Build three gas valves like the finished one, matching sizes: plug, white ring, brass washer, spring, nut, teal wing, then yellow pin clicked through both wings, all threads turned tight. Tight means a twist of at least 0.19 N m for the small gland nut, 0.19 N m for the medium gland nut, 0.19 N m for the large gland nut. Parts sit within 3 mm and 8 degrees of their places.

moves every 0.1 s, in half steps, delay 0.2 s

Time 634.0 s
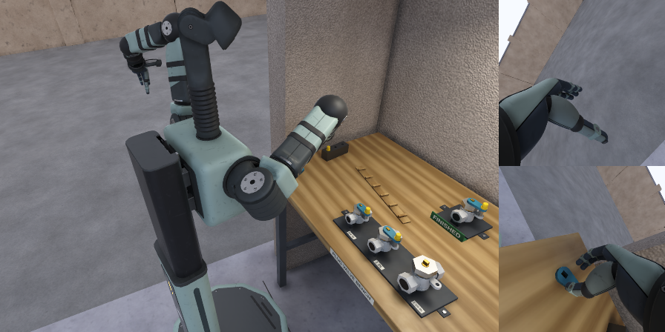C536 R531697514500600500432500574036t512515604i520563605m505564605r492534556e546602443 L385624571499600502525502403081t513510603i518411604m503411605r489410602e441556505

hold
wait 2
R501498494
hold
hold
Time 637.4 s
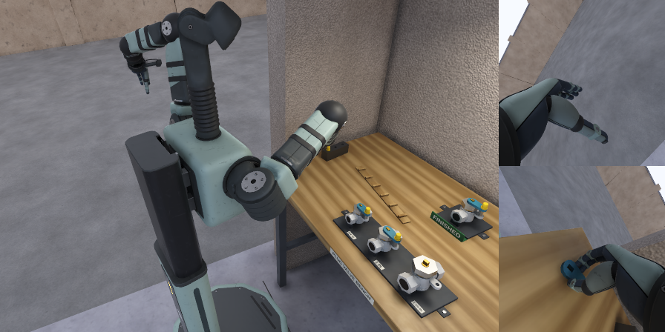C536 R532701514500600500432500574022t512522605i520557606m506556605r492534553e547606444 L385624571499600502525502403081t513510603i518411604m503411605r489410602e441556505

R498462498r500500498
R497464496t502512497i499492498r500500498
R500474498t502514496r500500498
Rt502516496i499491498m500494498r500501498
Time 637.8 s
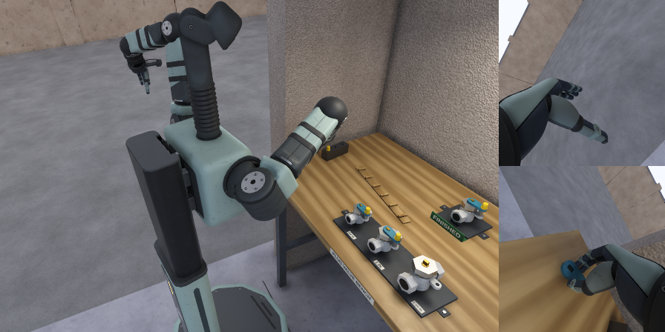C536 R532695514500600500432500574023t512521605i520557606m505556605r492534550e546600443 L385624571499600502525502403081t513510603i518411604m503411605r489410602e441556505

Rt502517496r500501498
Rt502516496
R501498492500502500500r500501499
R511490470500510500500m500493498r500501499
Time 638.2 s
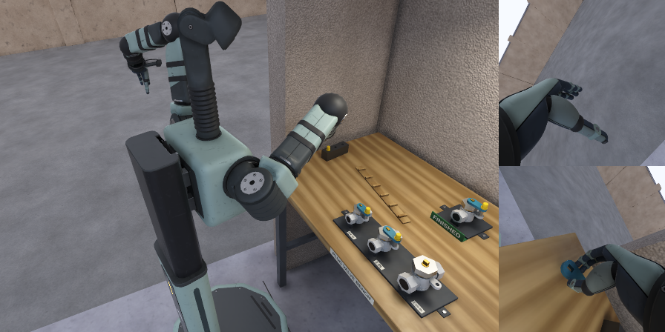C536 R532694514500600500432500574022t513522605i520558606m505556605r492535548e546600442 L385624571499600502525502403081t513510603i518411604m503411605r489410602e441556505

R525478443500520500500e523464452
R539468417502530500500
R548464397502536500500
R552462391500540500500
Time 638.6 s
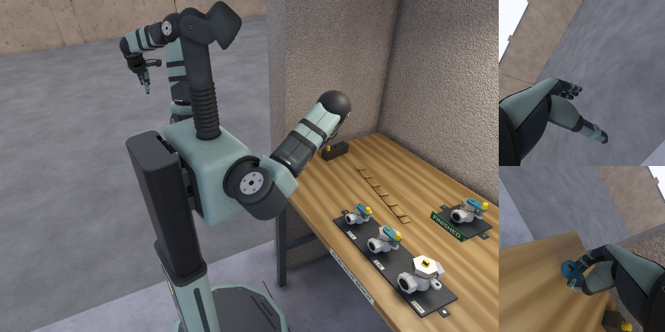C536 R537690504500600500443500582022t513522605i520558606m506556605r492536547e550593433 L385625571499600502525502403081t513510603i518411604m503411605r489410602e441556505

R552462391500540500500
R552464393500540500500
R552464393500540500500
R552464391500540502500
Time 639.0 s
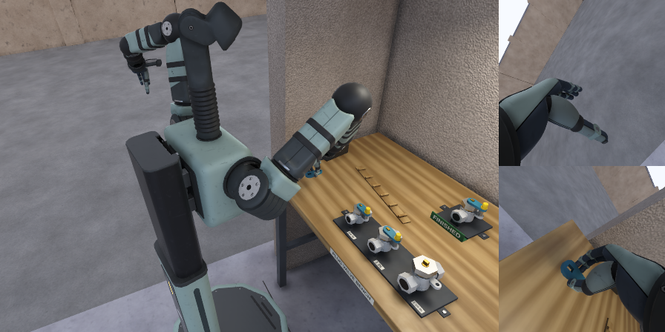C536 R548683484501600500466500594022t513522605i520558606m506556605r492536547e553580412 L385624571499600502525502403081t513510603i518411604m503411605r489410602e441557505

R552466391500540502500
R552468391500540500500
R552468393500540500500
R552468393500540500500
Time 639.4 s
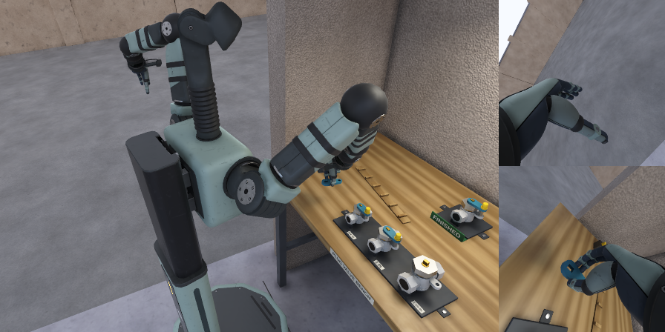C536 R561675458500600500499500600022t513522605i520558606m506556605r492536547e549574388 L385624571499600502525502403081t513510603i518411604m503411605r489410602e441557506

R550468393498540500500
R547472403498536500500e459496417
R543478412500532500500e460494440
R545480412500534500500e447458512
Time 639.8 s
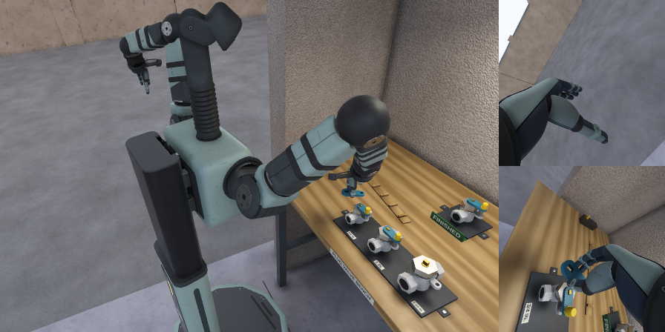C536 R572668437500600500528500596022t513522605i520558606m506556605r492536547e541572368 L385624571499600502525503403081t513510603i518411604m503411605r489410602e441556506

R549474403498538500500e444438568
R554470394498542498500e456452568
R553474390500542498500e478474550
R555480386500542500500e497488545
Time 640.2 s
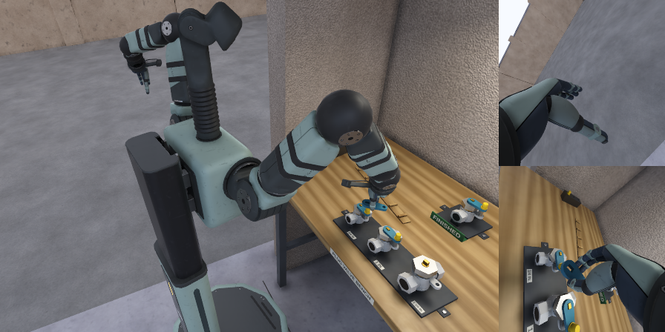C536 R583663416500600499553500585022t513522605i520558606m506556605r492536547e530562374 L385624571498600502525503403081t513510603i518411604m503411605r489410602e441556506

R556484384500542500500e515500546
R557490386500542500500e533510543
R555500388500542498500e548522535
R547516401500538498500e552530510
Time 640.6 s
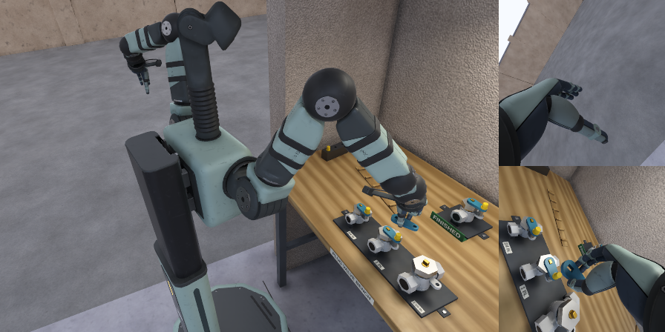C536 R594660395500600500573500568022t513522605i520558606m506556605r492536547e533562383 L385624571499600502525503403081t513510603i518411604m503411605r489410602e441556506

R531540430500526500500
R518552459500514500500
R505550483
R499536496498502498500
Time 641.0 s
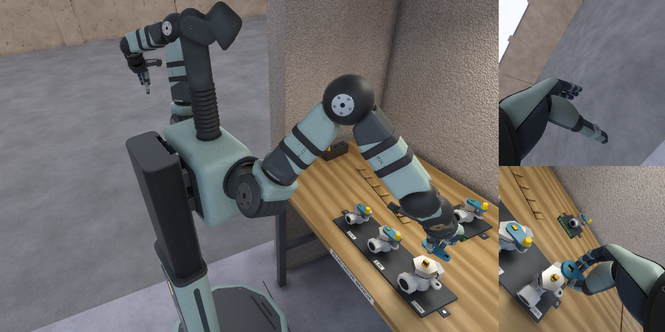C536 R603667377500600500587500548022t513522605i520558606m506556605r492536547e543569382 L385624571499600502525503403081t513510603i518411604m503411605r489410602e441556506

R496526503
R498516502
hold
R498500498
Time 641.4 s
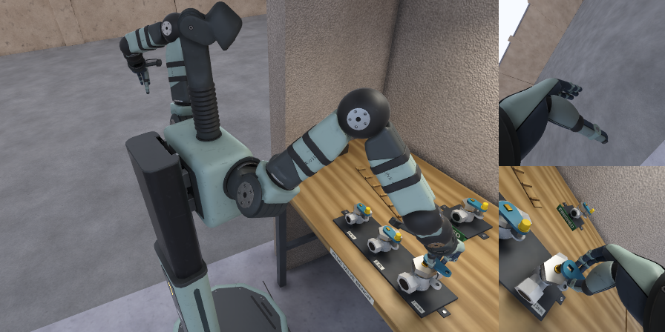C536 R604673377501600499588500548022t513522605i520558606m506556605r492536547e547572381 L385624571499600502525503403081t513510603i518411604m503411605r489410602e441556506

hold
hold
R498498500
hold
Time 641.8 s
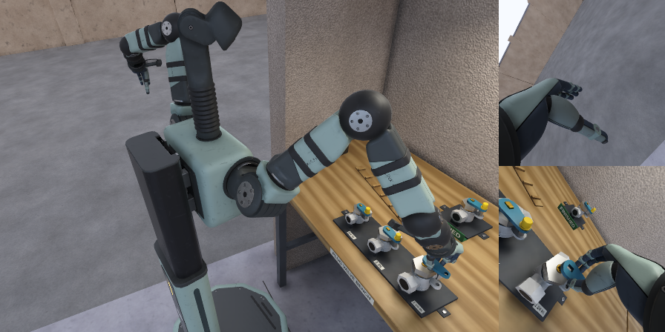C536 R604674377501600499588500548022t513522605i520558606m506556605r492536547e547572381 L385624571499600502525503403081t513510603i518411604m503411605r489410602e441556506

R498500500
R496500503
hold
hold
hold
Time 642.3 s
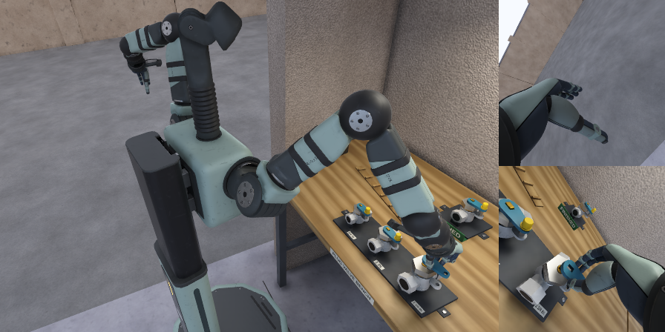C536 R603674377501600499588500548022t513522605i520558606m506556605r492536547e547572381 L385624571498600502525503403081t513510603i518411604m503411605r489410602e441556506

hold
R498498498
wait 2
R496500503
R495500507500500498500
hold
R498500502t501515496m499492497
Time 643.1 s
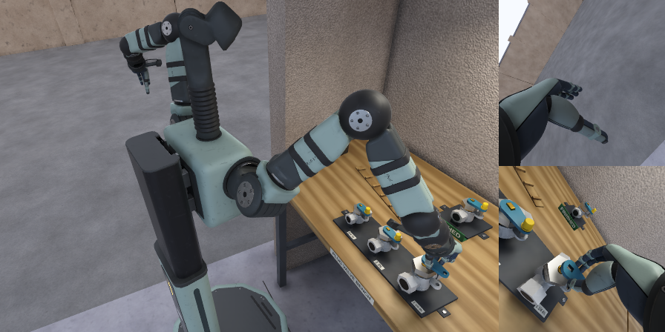C536 R603674378501600499588499548022t513522605i520558606m506556605r492536547e547572381 L385624571498600502525503403081t513510603i518411604m503411605r489410602e441556506

R498504500
R498506498500502500500
R498504498500508500500
R500500498500512500500
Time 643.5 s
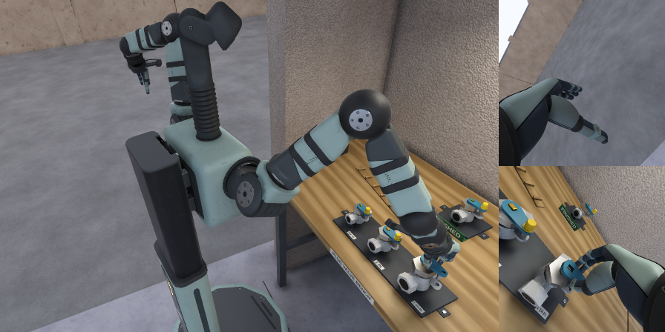C536 R603676378501600499588499547022t512522605i520558606m505555605r492536547e547572382 L385624571498600502525503403081t513510603i518411604m503411605r489410602e441556506

R500498498500502498500
R498498498500490498500
R498500498500484500500
R498500498500484500500
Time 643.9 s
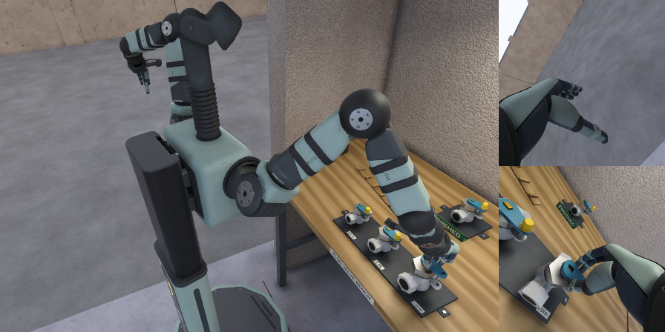C536 R603676378502600499589499546022t512522605i520557606m505555605r492536547e547572382 L385624571499600502525502403081t513510603i518411604m503411605r489410602e441556506

R496498501502496500500
R496498503500508500500
R496502501500510500500
R498504500
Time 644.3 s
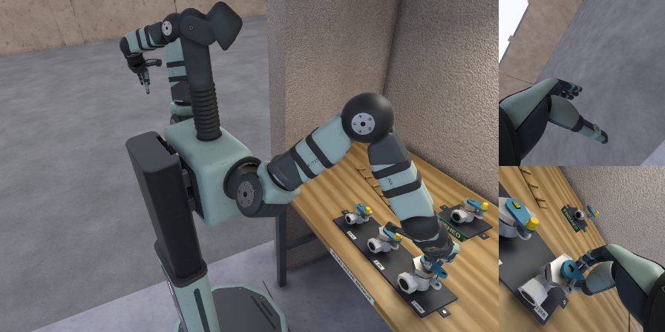C536 R603676378502600499588499548022t512522605i520557606m505555605r492536547e547573381 L385624570498600502525503403081t513510603i518411604m503411605r489410602e441556506

R498504498
hold
hold
hold
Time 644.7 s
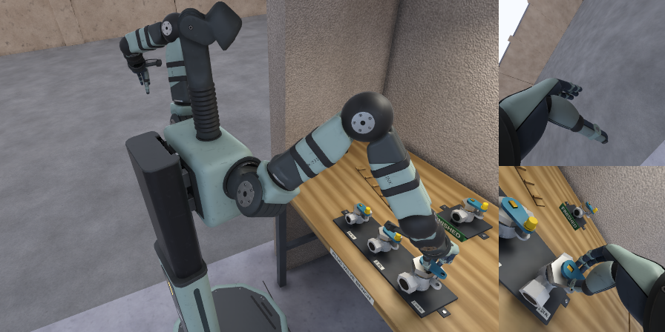C536 R603677378502600499588499547022t512522605i520558606m505555605r492536547e548573381 L385624571498600502525503403081t513510603i518411604m503411605r489410602e441556506

hold
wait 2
R498498498
hold
hold
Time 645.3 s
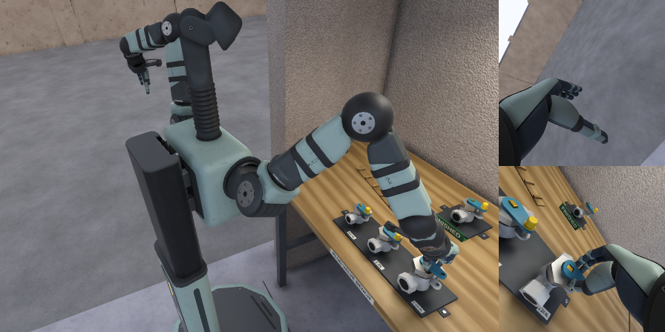C536 R603677378502600499588499547022t512522605i520558606m505555605r492536547e548573381 L385624571498600502525503403081t513510603i518411604m503411605r489410602e441556506

R498502498498500500500t501518495i499490497m500492496
R498506498496500501500i499489497m500491496
R498506498496508501500
R496504499498514500500
R496500499500510500500
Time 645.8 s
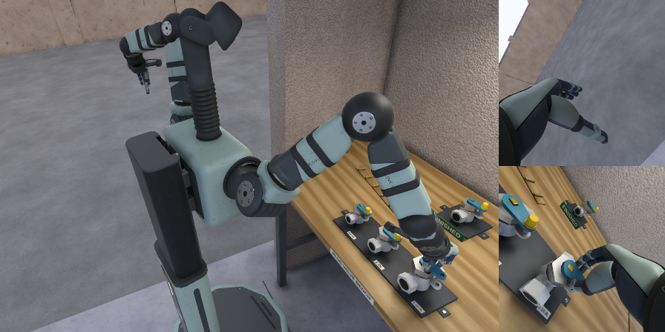C536 R603678378501600497590500544022t512522605i520557606m505555605r492536547e548573382 L385624571498600502525503403081t513510603i518411604m503411605r489410602e441556506

hold
hold
hold
hold
hold
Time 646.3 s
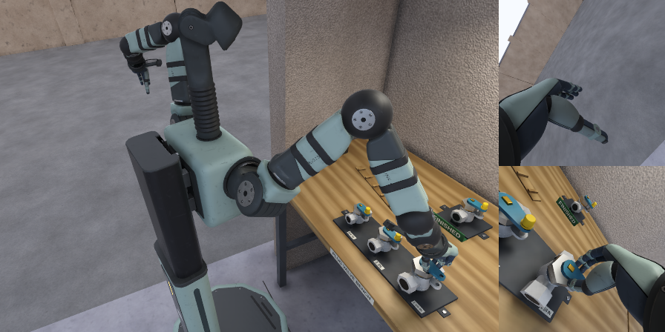C536 R603678378501600497591500541022t512522605i520557606m505555605r492536547e548573383 L385624571498600502525503403081t513510603i518411604m503411605r489410602e441556506

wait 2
Rt500510498i499494499m500495498
Rt500501500i500499500m500499500
Rt500499500i500501500m500501500
hold
Rt500499500i500501500m500501500
Rt500499500
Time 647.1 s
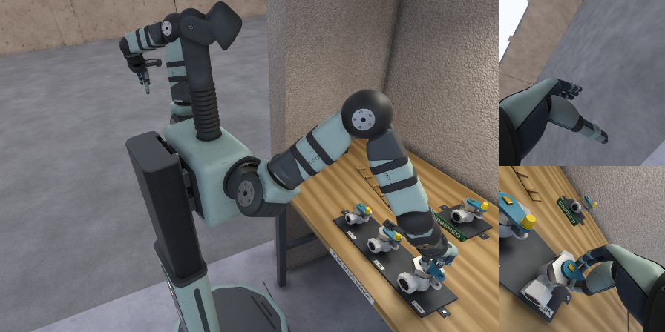C536 R603678378501600497591500541026t512520605i520560606m505557605r492536547e548573383 L385624571499600502525503403081t513510603i518411604m503411605r489410602e441556506

Rt500496500i500504500m500504500
Rt500494499i500506499m500507499r500499504
Rt500495499i499504499
Rt500498500m500503500r500499504
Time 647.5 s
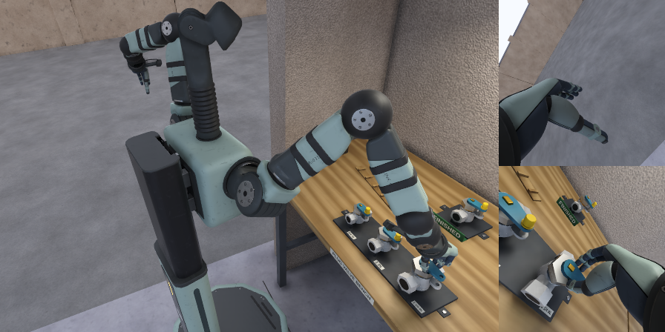C536 R602678378501600497591500541032t512517605i520563606m505561605r492536548e548573383 L385624571499600502525503403081t513510603i518411604m503411605r489410602e441556506

Ri500499500r500499505
hold
R496486503
R495458509r500500502
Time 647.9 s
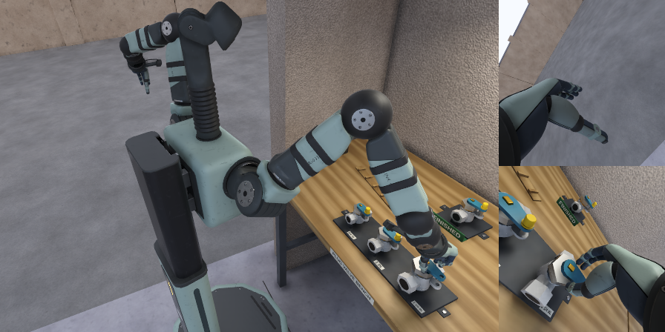C536 R602678378501600497591500541036t512515605i520564605m505564605r492534554e548573383 L385624571498600502525503403081t513510603i518411604m503411605r489410602e441556506

R491442532500498500500t500504500i500497500m500497500
R481454574500492500500t500506500i500495500m500495500
R476472607500488500500i500495500m500495500
R474486619500488500500t500502500i500498500m500498500
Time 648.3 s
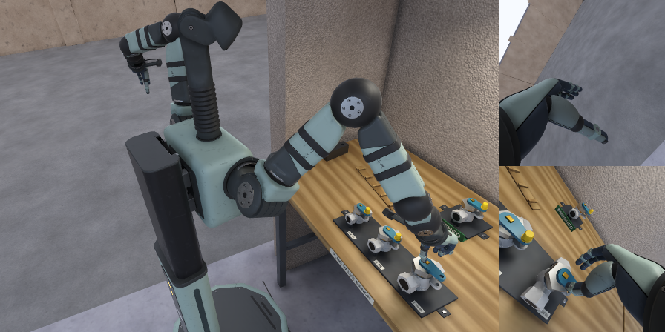C536 R601669386501600497590500544031t512518605i520561605m505562605r492534556e542567390 L385624570498600502525503403081t513510603i518411604m503411605r489410602e441556506

R475496621500488500500t501505499i499497500m500498500r500500499
R474500619502488500500t500501500i500499500m500499500r500500499
R472500618502486500500t500503500i500498500
R472502618502486500500t500499500m500499500r500500501
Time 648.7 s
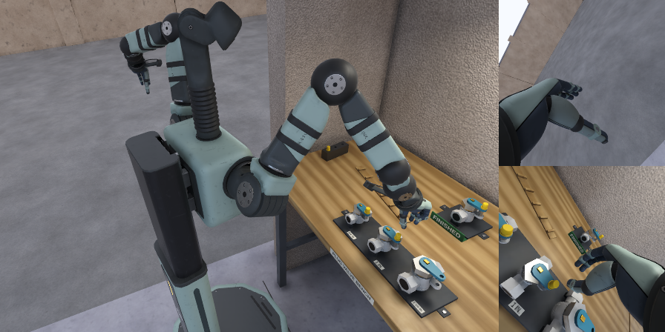C536 R595668412501600497586500552023t513522604i520558605m505558605r492534555e536564407 L385624571498600502525502403081t513510603i518411604m503411605r489410602e441556506

R474504618502488500500m500499500r500500501
R475506621502488500500t500499500
R474508619500486500500e470512553
R474508619500486500500e487504520
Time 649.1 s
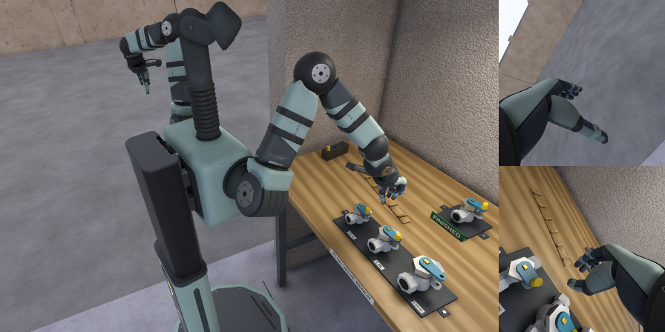C536 R589669438501600498580500560023t513522604i520557605m505557605r492534556e528566423 L385624571499600502525503403081t513510603i518411604m503411605r489410602e441556506

R476506617502488500500e501502504
R476506617502488500500e507508507
R474510618502486500500e515518516
R474512619502486500500e523524519
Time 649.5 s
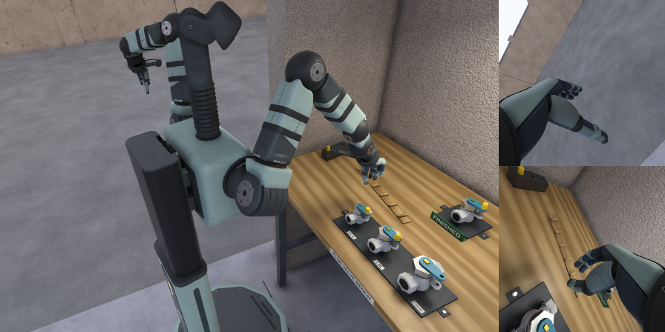C536 R584671464501600498574500567023t513522605i520557605m505557605r492534556e527568427 L385624571499600502525502403081t513510603i518411604m503411605r489410602e441556506

R474512619500488500500e521530529
R474512619500488500500e522536535
R474512618502486500500e526544534
R474512618502486500500e524552539
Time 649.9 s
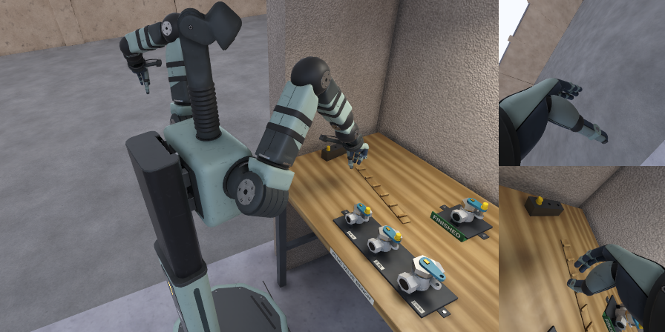C536 R577675493500600499566501575023t513522605i520557605m505557605r492534556e531574432 L385624571499600502525502403081t513510603i518411604m503411605r489410602e441556506

R474514618502486500500e521560545
R472514618502486500500e524570549
R473516614500488500500e518578550
R477514601500490500500e510580549
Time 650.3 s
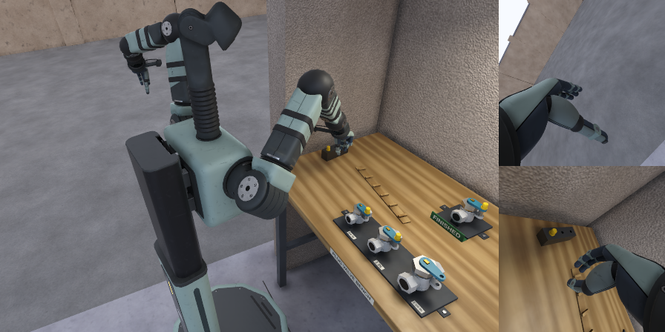C536 R571678519500600500559500581023t513522605i520557605m505557605r492534556e536586441 L385624571499600502525502403081t513510603i518411604m503411605r489410602e441556505

R481512582502490500500e503574542
R487510561e495564535
R492510540502496500500
R492512526502496500500
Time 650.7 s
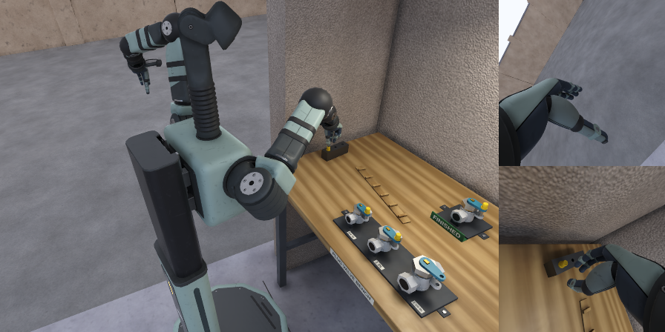C536 R568681535500600500554500584023t513522605i520557605m505557605r492534556e537601450 L385625571499600502525502403081t513510603i518411604m503411605r489410602e441556505

R496510513
hold
R500500498
hold
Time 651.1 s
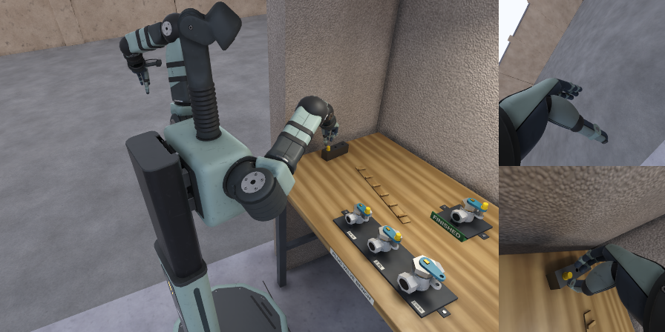C536 R567683538500600500553500585023t513522605i520557605m505557605r492534556e536606453 L385624571499600502525502403081t513510603i518411604m503411605r489410602e441556505

hold
hold
hold
R501498496
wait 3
R499498496
hold
hold
R504506499
R507514503
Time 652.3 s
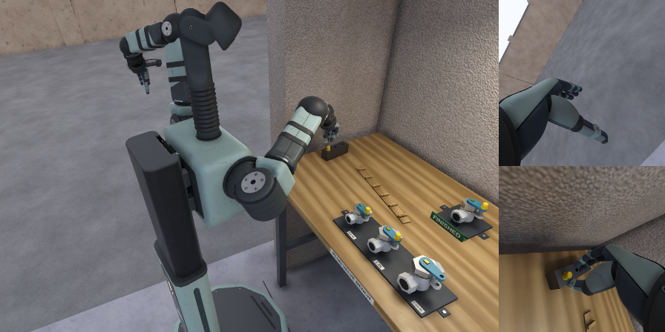C536 R567683538500600500553500585023t513522605i520557605m505557605r492534556e536606453 L385624571499600502525502403081t513510603i518411604m503411605r489410602e441556505

R504522501
R500524500
R500526498
R499524496t500502500i500498500m500498500
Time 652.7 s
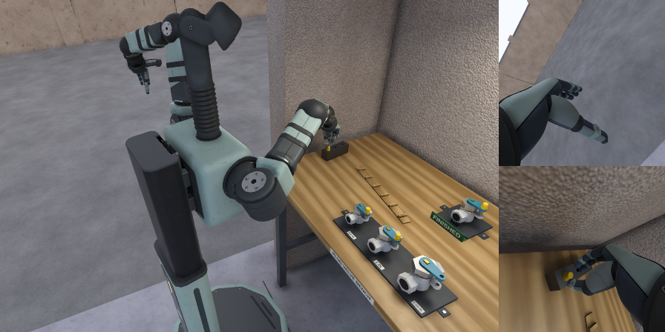C536 R568687539500600500553500585023t513522605i520557605m505557605r492534556e536610454 L385624571499600502525502403081t513510603i518411604m503411605r489410602e441556505

R499514496t500505500i500495500m500495500
R499506496t500505500i500495500
Rt500505500i500495500m500495500
Rt500505500i500495500m500495500
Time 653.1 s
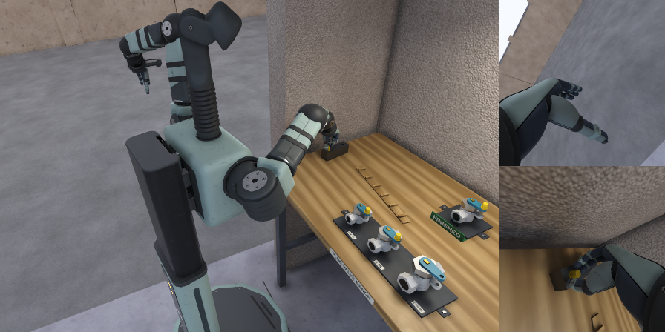C536 R568691539500600500553500585017t513524605i520554605m505554605r492534556e536613455 L385624571499600502525502403081t513510603i518411604m503411605r489410602e441556505

R499498496t500505500i500495500m500495500
Rt500505500i500494500m500495500
Rt500503499i499498499m500499499
Rt501509497i499496498m500497498r500500498
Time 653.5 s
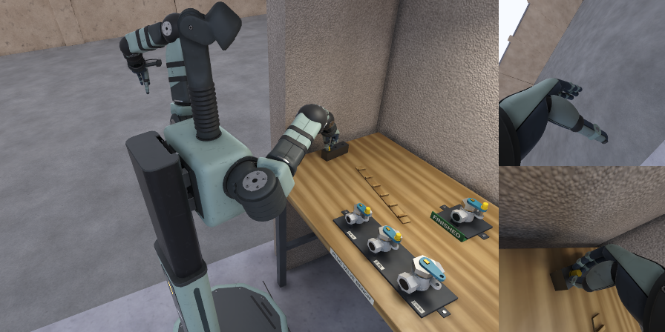C536 R568691539500600500553500585009t513528605i520549606m505550606r492534556e536613455 L385624571499600502525502403081t513510603i518411604m503411605r489410602e441556505

R499496496t501514494i498495497m500495496
R499490496t501515494i499493497m500494497r500500497
R499476496t501514495m500493497
R497466496i499492497r500500498
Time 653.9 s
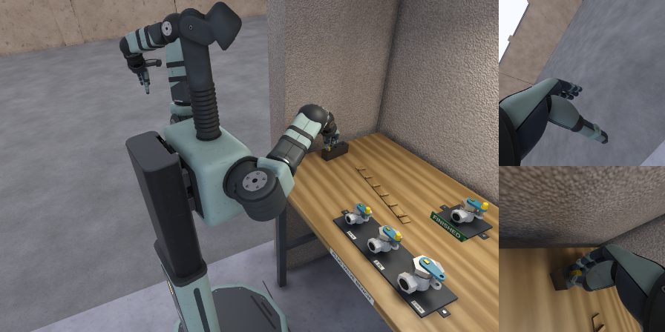C536 R568690539500600500553500585006t513530604i520549605m505549605r492534554e536612454 L385624571499600502525502403081t513510603i518411604m503411605r489410602e441556505

R497460496r500500498
R499458496i498493498r500500498
R500458498
R498462498r500500498
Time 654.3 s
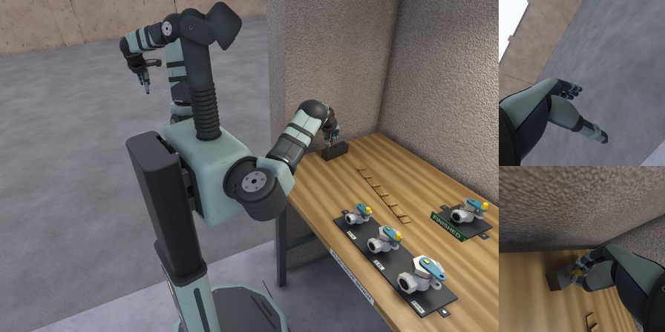C536 R568684539500600500553500585006t513530604i521548605m506549605r492534552e536607453 L385624571499600502525502403081t513510603i518411604m503411605r489410602e441556505

R497476496
hold
Rr500501498
hold
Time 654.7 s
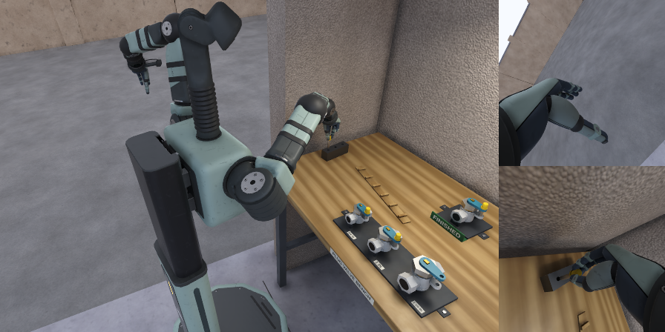C536 R568678539500600500553500585006t513530604i520548606m506549605r492534550e535604453 L385624571499600502525502403081t513510603i518411604m503411605r489410602e441556505

R501496494
R504486477500502500500
R509476452500504500500r500501499
R515474419500508498500
R521476391500512498500
